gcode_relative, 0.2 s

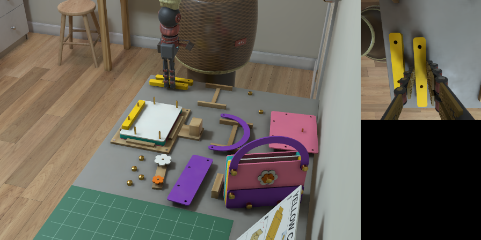R 198 -353 33, 0 1 -100, 67 -74 -1, 23. Base. Camera 1582 -1210 973, -69 45 -57, 55 84 0

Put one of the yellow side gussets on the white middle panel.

G91 G1 X13.7 Y-12.8 Z19.7 A0.0 B0.0 C0.0 S21.6
